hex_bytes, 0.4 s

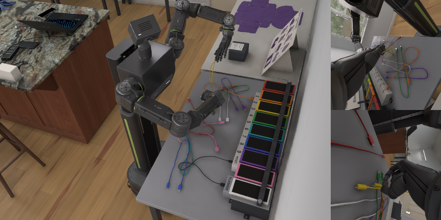R 111 1308 1332, 35 79 51, -83 0 56, 0, tips 14 33 90, 17 42 91, 6 36 57, -8 35 51, -18 34 46. L 231 1174 1565, 25 94 -24, 69 0 72, 25, tips 46 -87 63, 22 -121 82, 4 -129 86, -15 -121 82, -34 -103 72. Base. Camera 1370, -8 71 70, 99 11 0

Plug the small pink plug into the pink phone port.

6668BF83467D666685FFF800800800800800800800800800800800800800800800800800800800800800B18800800800800800800800800800800800800800800800800800800
